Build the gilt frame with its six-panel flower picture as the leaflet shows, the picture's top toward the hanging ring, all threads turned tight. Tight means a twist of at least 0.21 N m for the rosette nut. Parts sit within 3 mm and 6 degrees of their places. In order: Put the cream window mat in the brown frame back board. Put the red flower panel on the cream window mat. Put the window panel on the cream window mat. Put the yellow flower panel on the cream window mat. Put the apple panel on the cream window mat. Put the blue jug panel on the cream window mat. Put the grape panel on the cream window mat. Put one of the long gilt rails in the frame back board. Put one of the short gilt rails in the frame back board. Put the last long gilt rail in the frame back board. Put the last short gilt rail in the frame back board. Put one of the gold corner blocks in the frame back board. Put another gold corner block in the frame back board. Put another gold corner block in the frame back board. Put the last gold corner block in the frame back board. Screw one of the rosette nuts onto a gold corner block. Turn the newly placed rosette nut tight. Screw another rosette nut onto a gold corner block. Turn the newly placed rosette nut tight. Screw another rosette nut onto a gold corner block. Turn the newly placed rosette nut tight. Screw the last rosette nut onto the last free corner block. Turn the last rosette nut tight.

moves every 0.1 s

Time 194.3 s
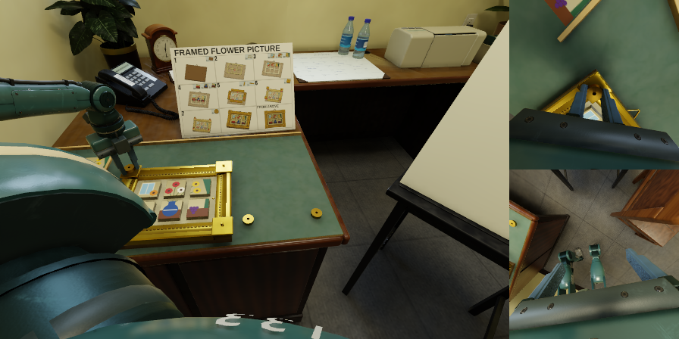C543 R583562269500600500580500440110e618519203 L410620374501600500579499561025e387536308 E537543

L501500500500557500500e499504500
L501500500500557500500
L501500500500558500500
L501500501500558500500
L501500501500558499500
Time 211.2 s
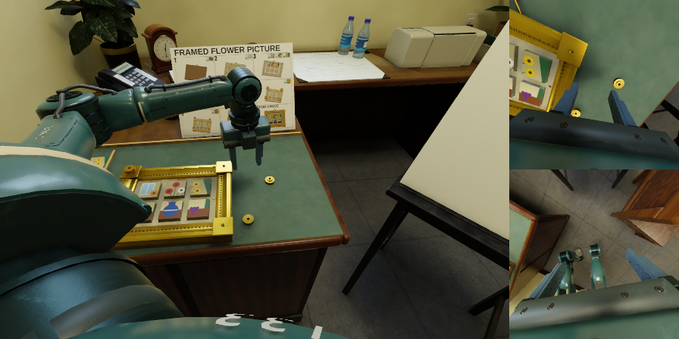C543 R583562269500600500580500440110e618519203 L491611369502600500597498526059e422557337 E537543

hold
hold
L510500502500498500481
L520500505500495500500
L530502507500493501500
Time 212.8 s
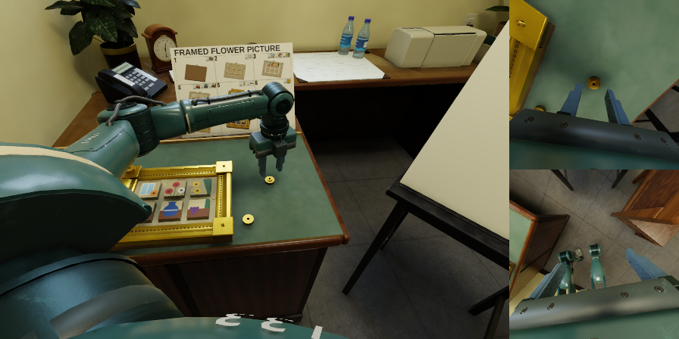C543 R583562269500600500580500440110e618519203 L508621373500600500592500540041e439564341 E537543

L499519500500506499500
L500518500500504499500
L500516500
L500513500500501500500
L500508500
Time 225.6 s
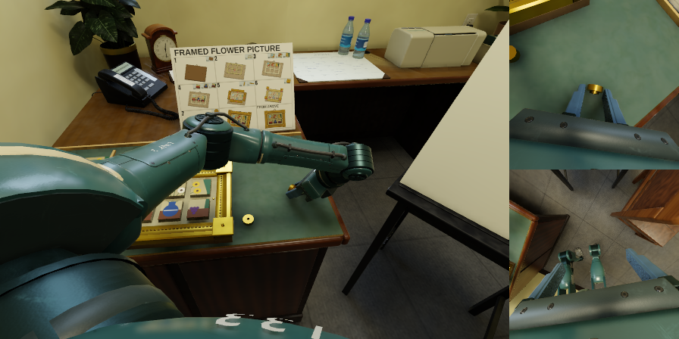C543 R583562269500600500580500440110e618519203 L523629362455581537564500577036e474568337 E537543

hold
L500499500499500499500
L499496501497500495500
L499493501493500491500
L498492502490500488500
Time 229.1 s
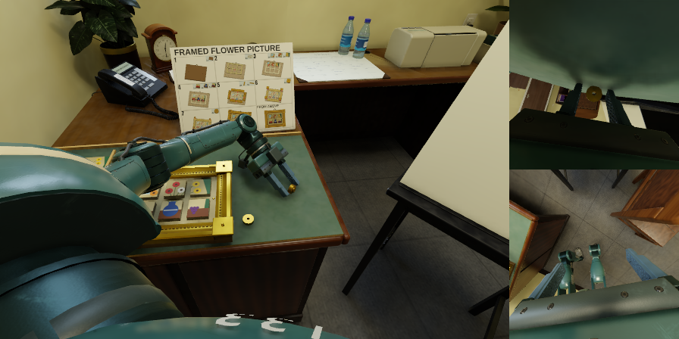C543 R583562269500600500580500440110e618519203 L523628363562558448564500577043e442580334 E537543

L500500500499500500460
L500500500499500500463
L500500500500500500500
hold
hold
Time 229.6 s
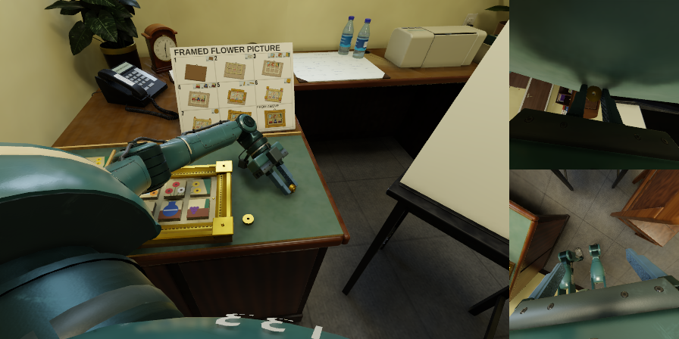C543 R583562269500600500580500440110e618519203 L522628363562558447564501577025e442580334 E537543

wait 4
L500496500
L500492500501500501500e496493503
L500490500504500505500
L500490501508500509500
L500493501512500514500
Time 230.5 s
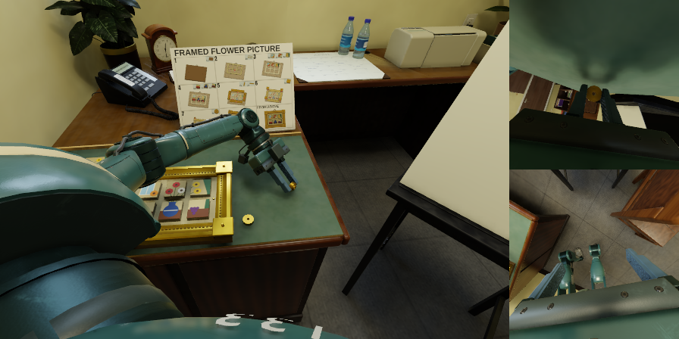C543 R583563269500600500580500440110e618519203 L522625363558565451564501577025e440577335 E537543

L500496501515500518500
L500498500518500522500
L500499501520500524500
L500499501521500526500
L500499500522500527500
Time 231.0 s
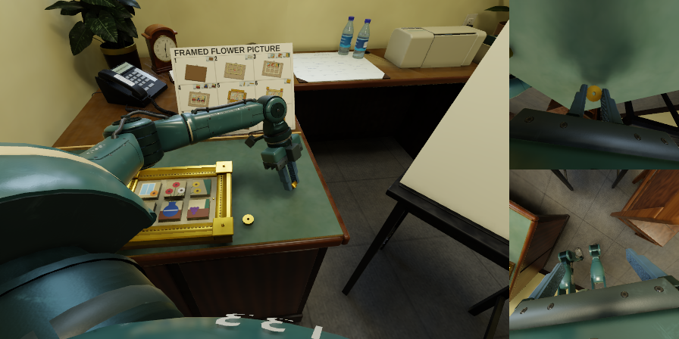C543 R583563269500600500580500440110e618519203 L522624363526594477564501577025e442569339 E537543

L500499500523501528500
L501499500522501527500e535488506
L501499501522500526500
L500499501521500525500
L500500500519500523500
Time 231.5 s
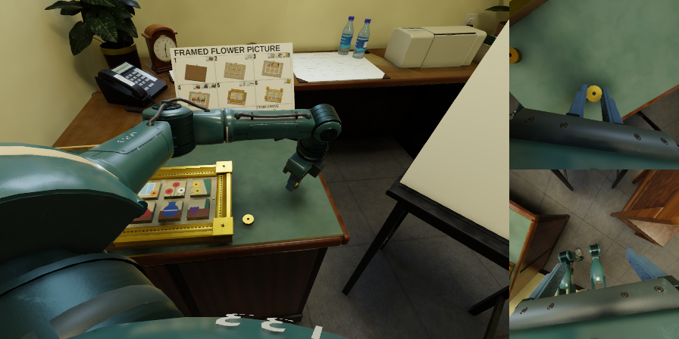C543 R583563269500600500580500440110e618519203 L522624363480597516564501577025e459564341 E537543

L500503499516500520500
L500506499514500517500
L500508500511500513500
L500509500506500508500
L500510500
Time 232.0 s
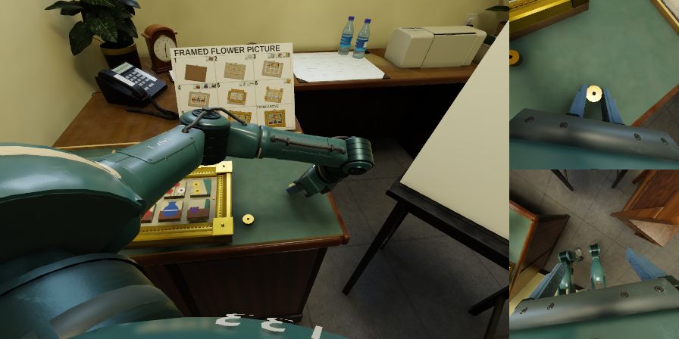C543 R583563269500600500580500440110e618519203 L522627363455582537564501577025e473566338 E537543

L500508499
L500505500
hold
L500501500500500500516
hold
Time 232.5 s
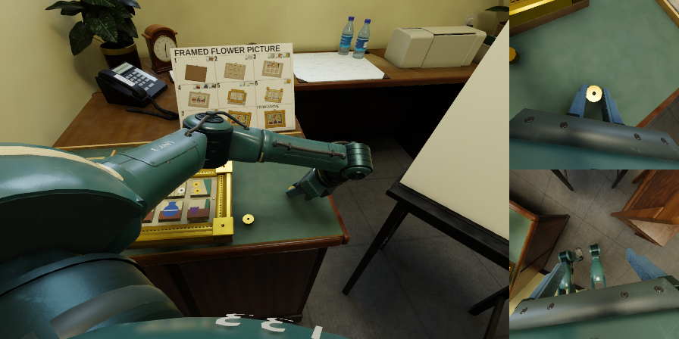C543 R583563269500600500580500440110e618519203 L522629363455581537564501577029e474567338 E537543

hold
hold
L500499500499501499500
L500494500496504497500e491492505
L500489500492508494500
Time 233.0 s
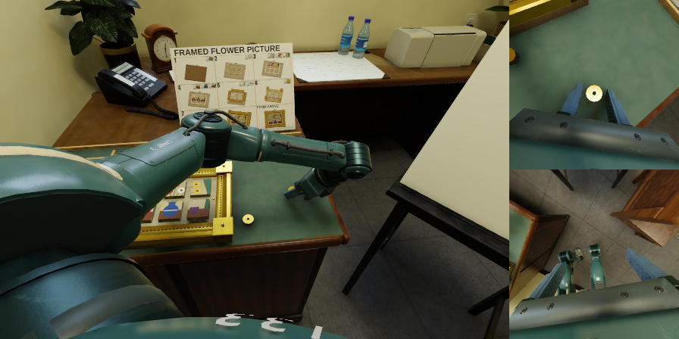C543 R583563269500600500580500440110e618519203 L522629363457583536566502575041e472566338 E537543

L500487500488512491500
L500489500485515489500
L500490501483517488500
L500491500482518487500
L500492500482517487500
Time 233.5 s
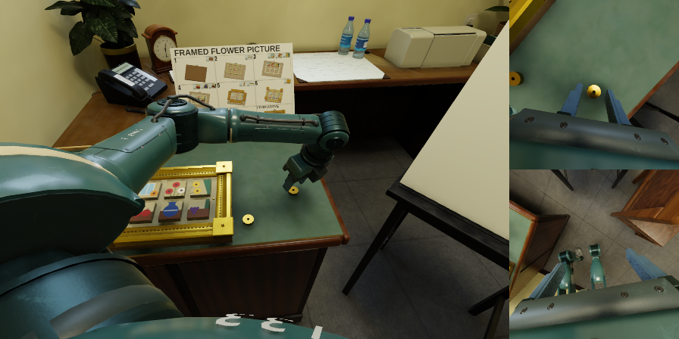C543 R583563269500600500580500440110e618519203 L522623363482596520584504554041e457562342 E537543

L500494500483516488500
L500496500486513490500
L500498500490510492500
L501499500494506496500
hold
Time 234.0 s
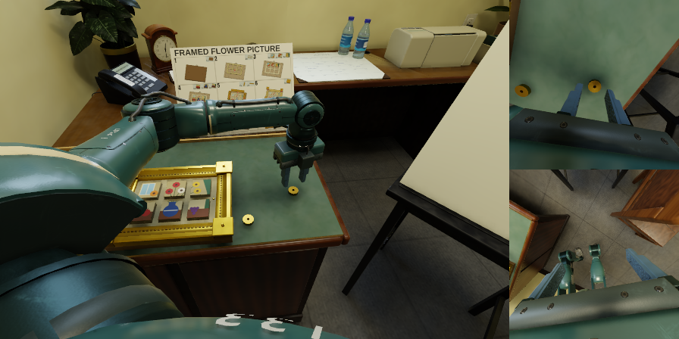C543 R583563269500600500580500440110e618519203 L522621363500600500594500535041e450562342 E537543

hold
hold
L500508499500505499500
L501515498500509499500
L501519498500509500500
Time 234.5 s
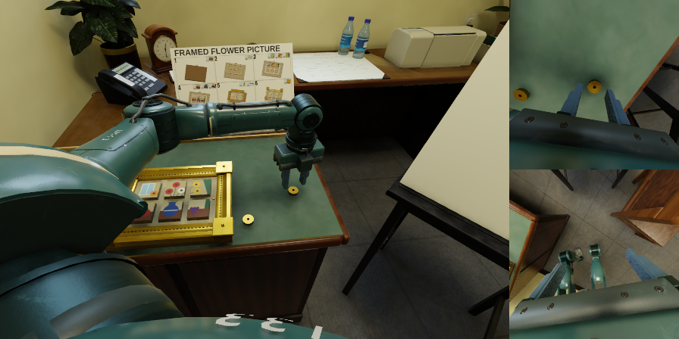C543 R583563269500600500580500440110e618519203 L523624363501600500596499528041e450563342 E537543

L501517499500506500500
L500515500
L499512500500501500500e500501500
L500508500
hold
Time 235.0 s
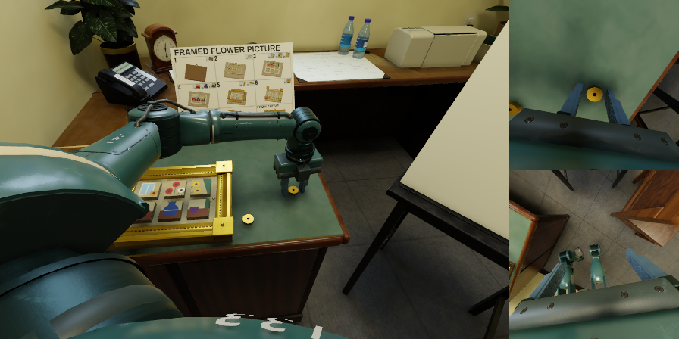C543 R583562269500600500580500440110e618519203 L523630362501600500597499522041e451565341 E537543

hold
L500500500500500500460
hold
hold
hold
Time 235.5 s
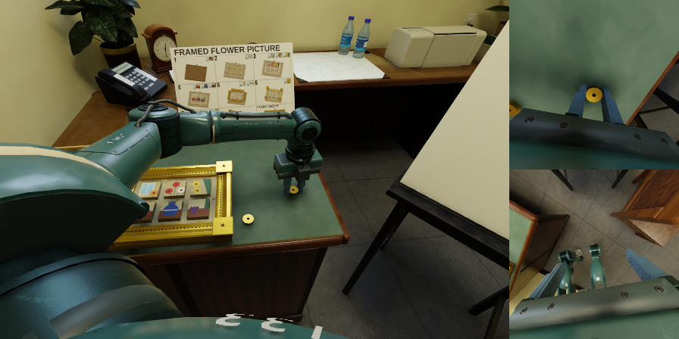C543 R583562269500600500580500440110e618519203 L523630362501600500597499522026e451565341 E537543

hold
hold
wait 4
L500490500
L499479500500499500500
L497467501500492499500
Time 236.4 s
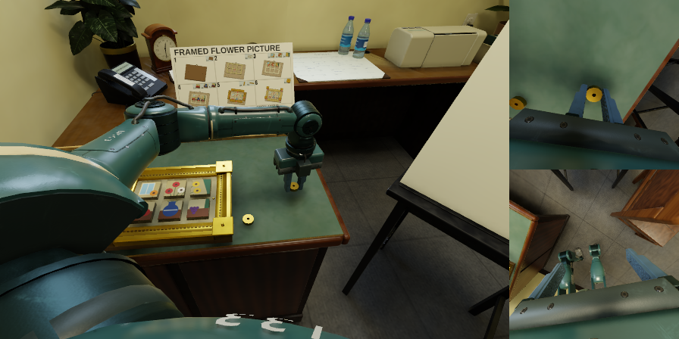C543 R583562269500600500580500440110e618519203 L523625362501600500597499524026e450563342 E537543

L492464503500483499500
L479470508500476500500
L465480512500473500500
L456490515500471500500
L453496517500470500500e463492494
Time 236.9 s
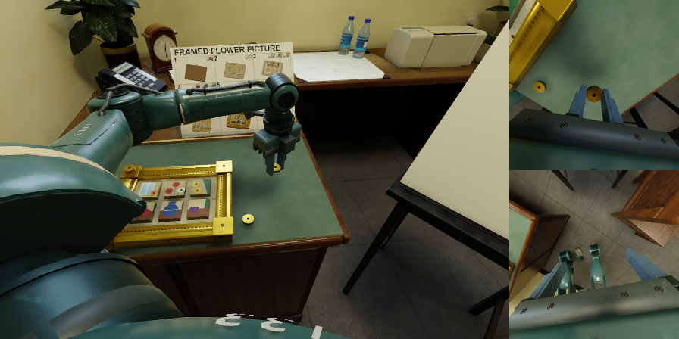C543 R583562269500600500580500440110e618519203 L508613368502600501577498564026e438559342 E537543

L453500517499470500500
L453500517499470500500
L453500517500471501500
L454500516500472501500
L459500514500474500500
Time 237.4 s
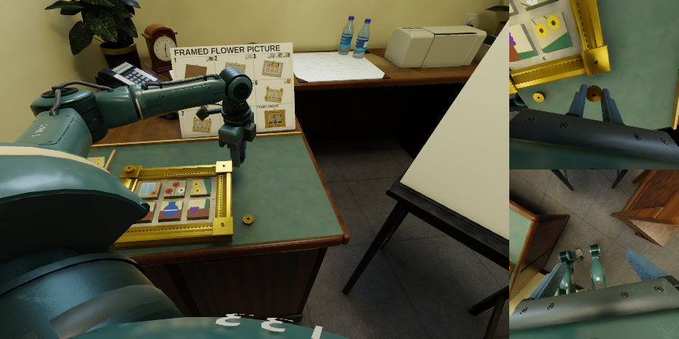C543 R583562269500600500580500440110e618519203 L484614377501600500534500594026e420555337 E537543

L466501512500478500500
L477504508500485500500
L488507505500491500500
L495506502
hold
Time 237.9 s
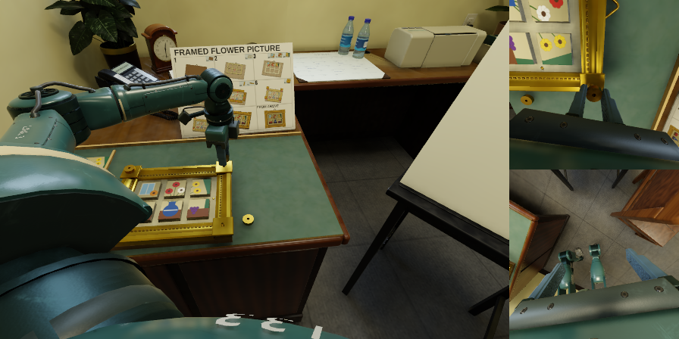C543 R583562269500600500580500440110e618519203 L475616380502600500514500599026e415554334 E537543

hold
L501500500500500500500
hold
L501501498
L501502496
L500503496
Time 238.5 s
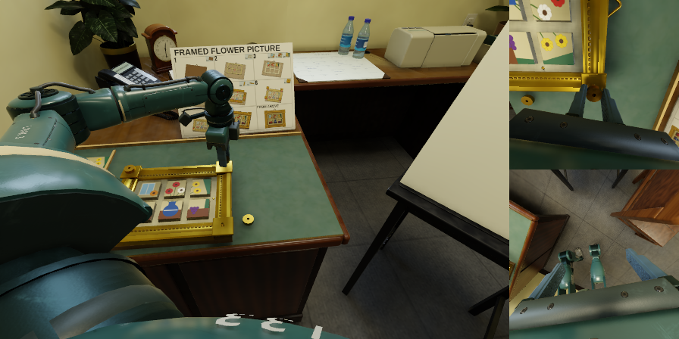C543 R583562269500600500580500440110e618519203 L476616379502600500514500599026e414555334 E537543

L499503498
hold
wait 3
L499500501
hold
hold
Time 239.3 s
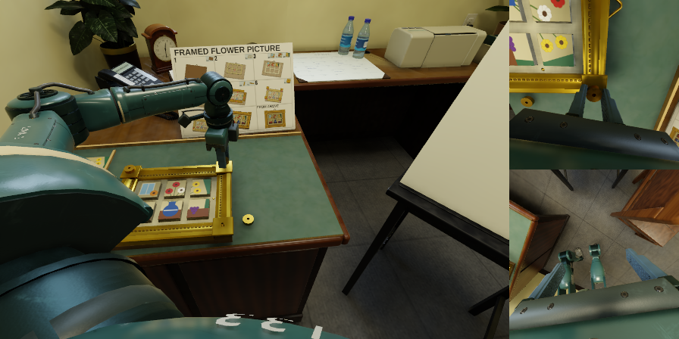C543 R583562269500600500580500440110e618519203 L475617379502600500514500599026e414555333 E537543

hold
L500501500
L499502500
L499502499
L499502499
L499504500
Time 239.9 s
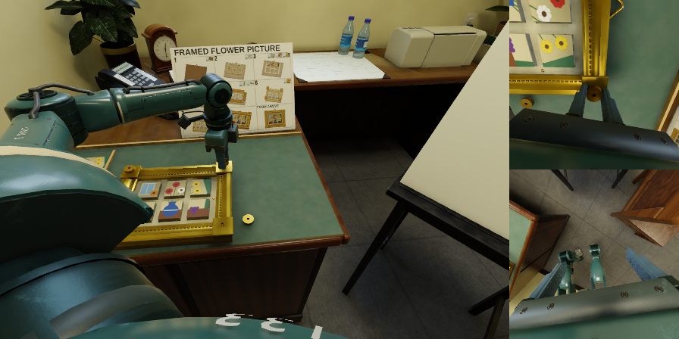C543 R583562269500600500580500440110e618519203 L475618379502600500514500599026e414555333 E537543

L499505500
hold
hold
hold
hold
L501501500500508500500
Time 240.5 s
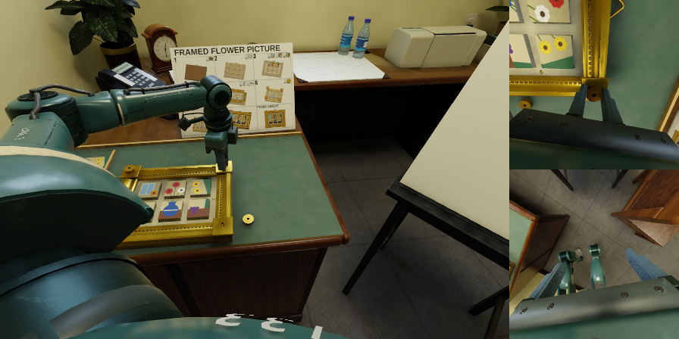C543 R583562269500600500580500440110e618519203 L474619379502600500515500599026e414555333 E537543

L501501500500518500500
L500501500500533500500
L500501500500546500500e500495501
L500501500500554500500
L500501500500555500500
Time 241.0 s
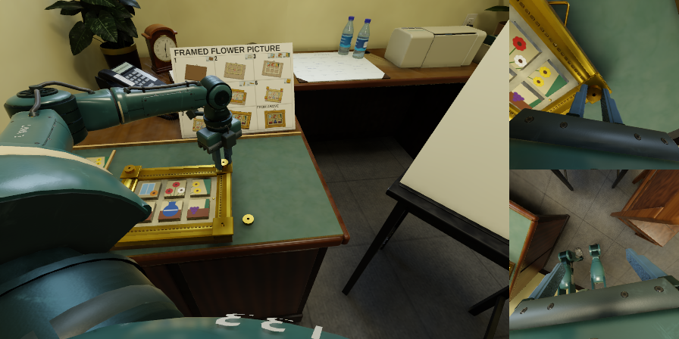C543 R583562269500600500580500440110e618519203 L475619379501600500577499564025e414554334 E537543

L500501500500555500500
L500501500500555500500
L500501501501556500500
L500501501501556500500
L500501501500555500500
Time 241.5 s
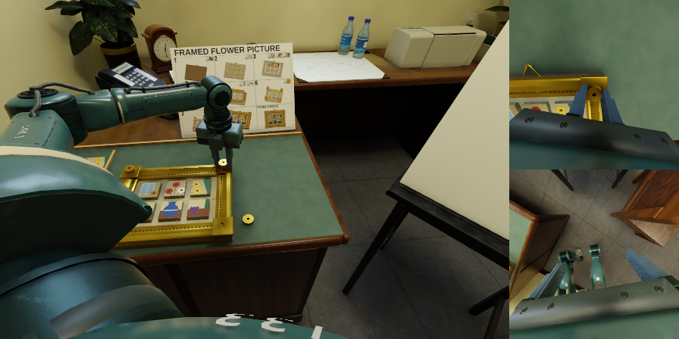C543 R583562269500600500580500440110e618519203 L474619379501600500596499471025e414554333 E537543

L500501500500555500500
L500500500500555500500e500495501
L500500500500555500500
L500500500500555500500
L500500500500555500500
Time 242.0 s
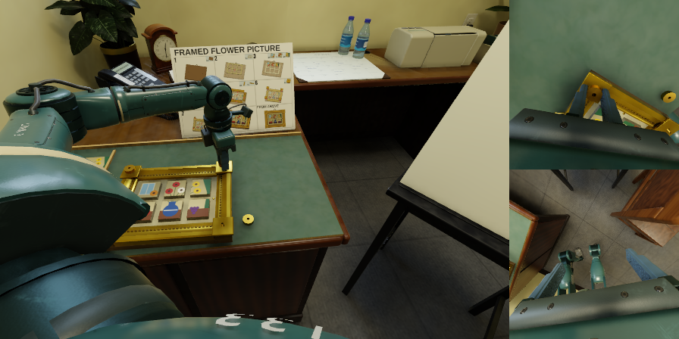C543 R583562269500600500580500440110e618519203 L474619379501600500529500404025e414553334 E537543

L501500500500556500500
L501500500500556500500
L501500500500555500500
L500500500500555500500
L500500500500555500500
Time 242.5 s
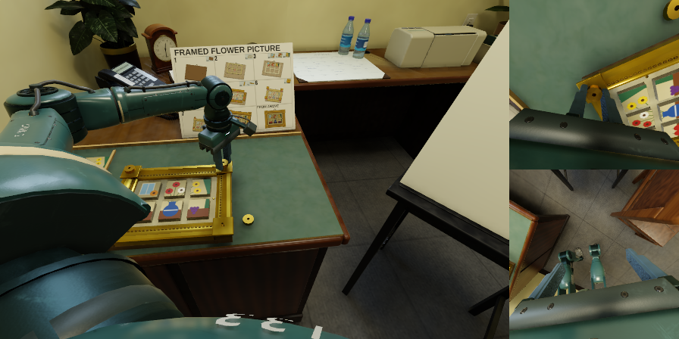C543 R583562269500600500580500440110e618519203 L474619379501600500436501423025e414553334 E537543

L500500500500555500500e501498501
L501500500500556500500
L501500500500556500500
L500500500500555500500
L500500500500555500500
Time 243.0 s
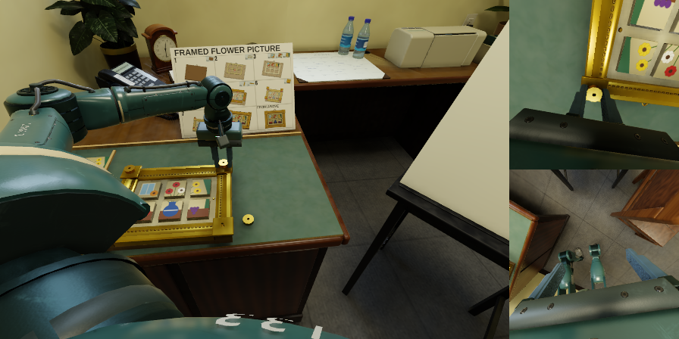C543 R583563269500600500580500440110e618519203 L475619379501600500401501511025e414553334 E537543

L500500500500555500500e501498501
L500500500500552500500
L500500500500534500500
hold
hold
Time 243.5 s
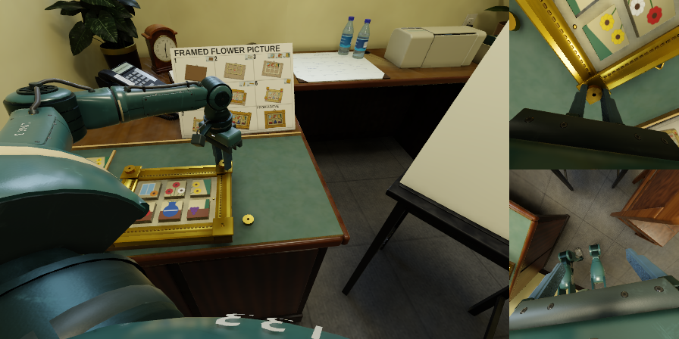C543 R583563269500600500580500440110e618519203 L475620379501600500424501565025e414553334 E537543

L500500500500500500500
hold
L500500500500499500510
L500500500500492500509
L501500500500483500500
L500500500500466500500
L500500500500452500500
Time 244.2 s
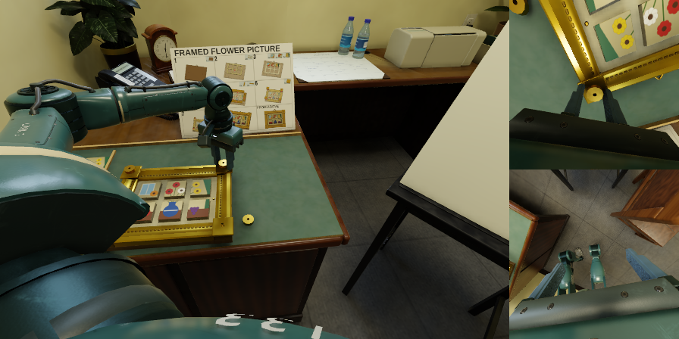C543 R583563269500600500580500440110e618519203 L475620379501600500410501544034e414553334 E537543

L500500500500444500500e498498499
L500500500500442500500
L500500500500442500500
L500500500500443500500
L500500500500443500500
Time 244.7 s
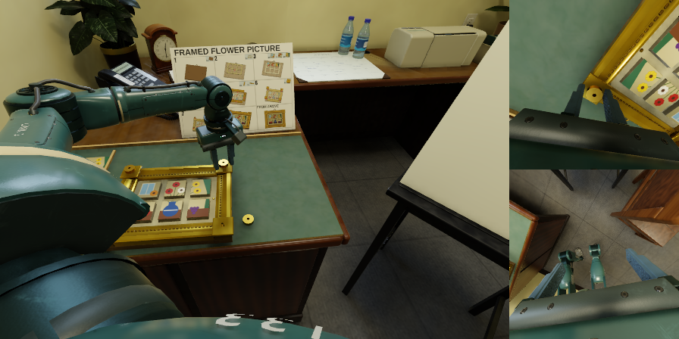C543 R583562269500600500580500440110e618519203 L475619379501600500415501447034e414553334 E537543

L500500500500442500500
L500500500500442500500e501498501
L500500500500443500500
L500500500500443500500
L500500500500442500500
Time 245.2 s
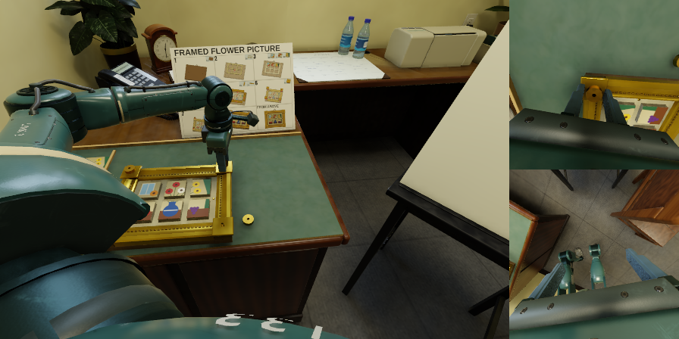C543 R583563269500600500580500440110e618519203 L475619379501600500502500400034e414553334 E537543

L500500500500442500500
L500500500500442499500
L500500499500443499500
L500500500500443500500e501498501
L500500500499442500500
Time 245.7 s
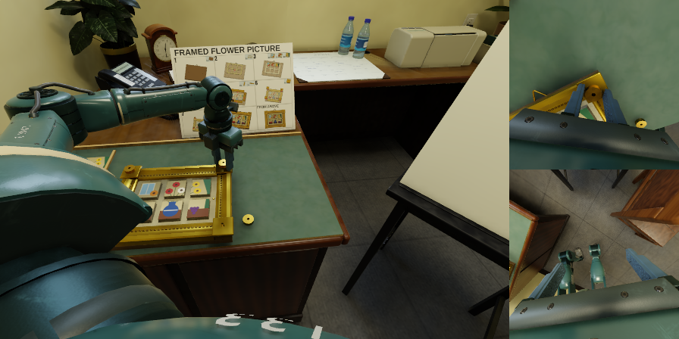C543 R583563269500600500580500440110e618519203 L475620378501600500587499450034e414554333 E537543

L500500500500442500500
L500500500500442500500
L500500500500443500500
L500500500500443499500
L500500500500442500500
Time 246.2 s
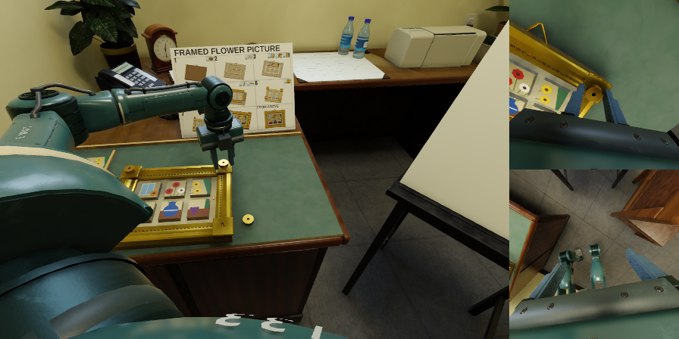C543 R583563269500600500580500440110e618519203 L475620379501600500587499549034e414555333 E537543

L500500500500442500500e499497500
L500500500500442500500
L500500500500443500500
L500500500500448500466
L500500500500473500500
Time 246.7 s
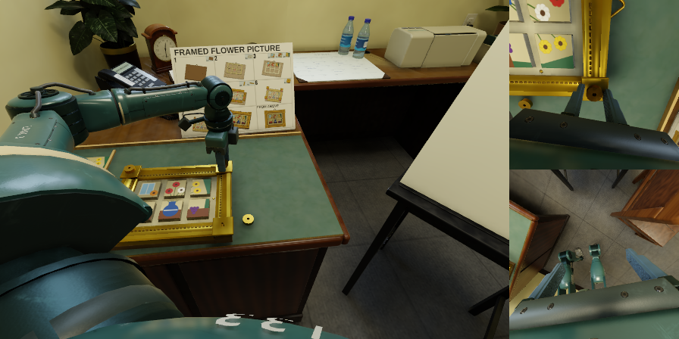C543 R583562269500600500580500440110e618519203 L475619379501600500506500600032e414555333 E537543

L500500500500503500500
L500500500500531500500
L500500500500549500500
L500500500500557500500
L500500500500558500500
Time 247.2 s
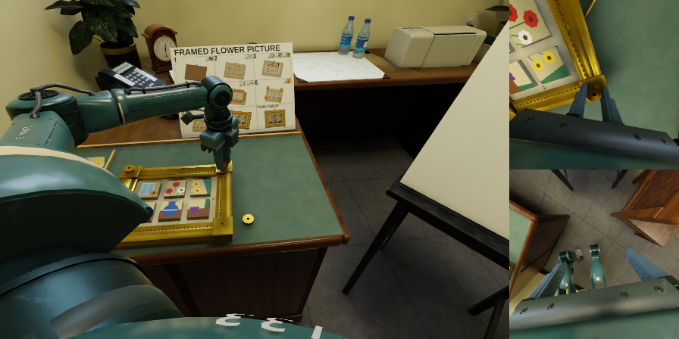C543 R583562269500600500580500440110e618519203 L475619379501600500555499584025e414555333 E537543

L500500500500558500500e499496500
L500500500500558500500
L500500500500558500500
L500500500500558500500
L500500500500558500500
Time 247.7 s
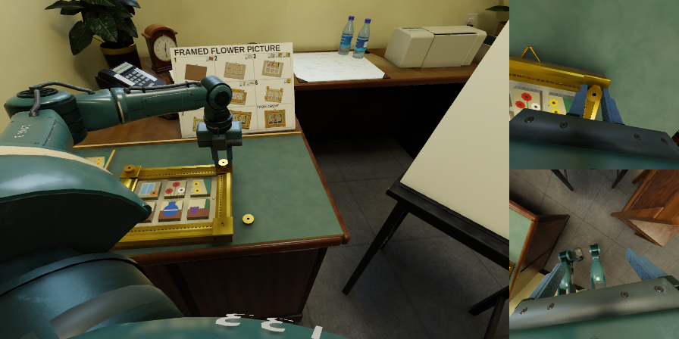C543 R583562269500600500580500440110e618519203 L475619378501600500600499495025e414554333 E537543

L501500500500557500500
L501500500500557500500
L501500500500558500500e501497501
L501500500500558500500
L501500500500558500500
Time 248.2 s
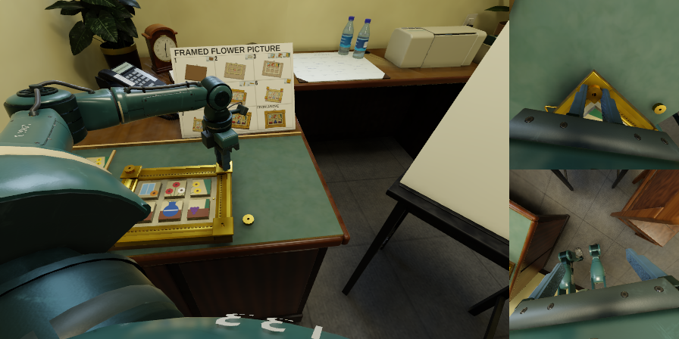C543 R583563269500600500580500440110e618519203 L474620379501600500548499412025e414554334 E537543

L501500500500558500500
L501500500500558500500
L501500500500558500500
L501500500500558500500
L501500500500558500500e499496500
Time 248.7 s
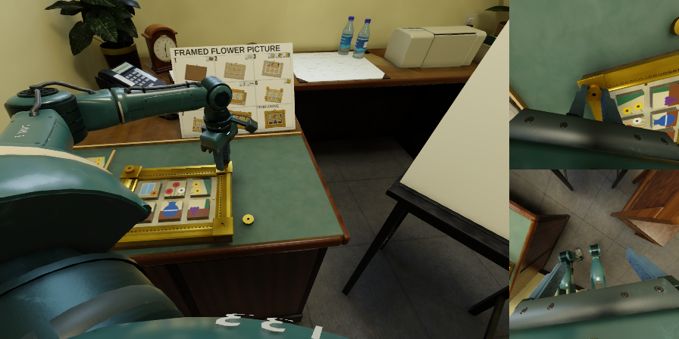C543 R583563269500600500580500440110e618519203 L474620379501600500449500414025e414554333 E537543

L501500499500558500500
L501500499500558500500
L501500499500558500500
L501500499500558500500
L501500499500558500500
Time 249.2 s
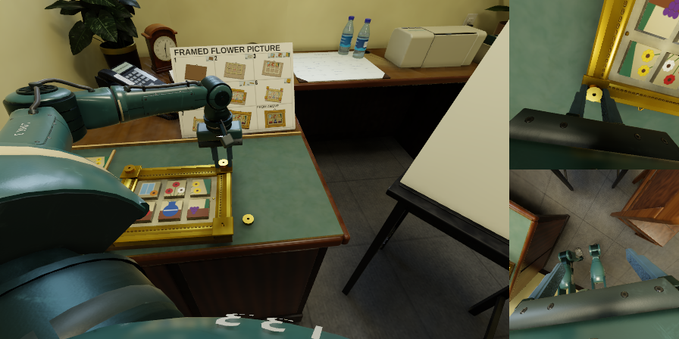C543 R583562269500600500580500440110e618519203 L475619379501600500400501500025e414553334 E537543

L501500499500558500500
L500500499500554500500e499496500
L500500499500535500500
hold
hold
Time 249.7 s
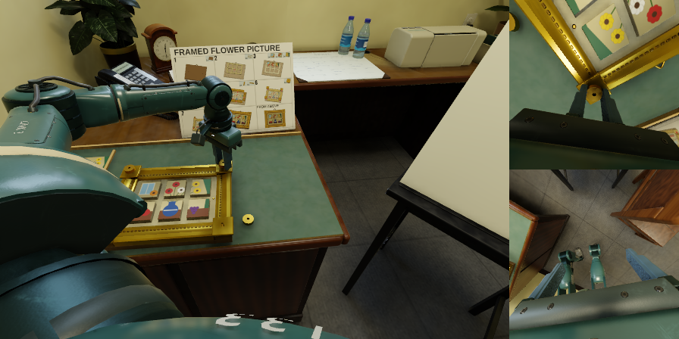C543 R583562269500600500580500440110e618519203 L475619379501600500425501566025e414552334 E537543

L500499499500500500500
hold
L500499499500499500510
L500499499500492500509
L500500499500482500500
L500501500500466500500
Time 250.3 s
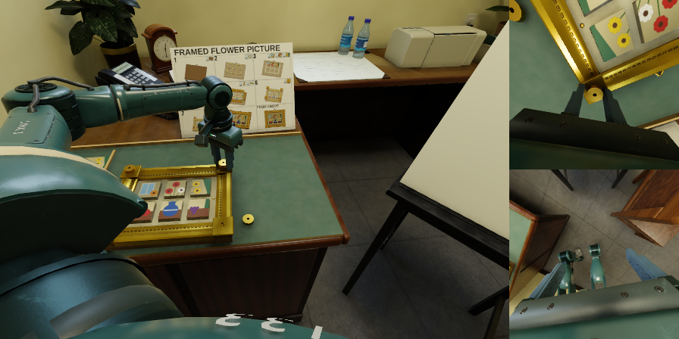C543 R583562269500600500580500440110e618519203 L475619378501600500415501552034e414552334 E537543

L500500500500451500500
L500500500500444500500
L500500500500443500500
L500500500500442500500
L500500500500442500500e500499500
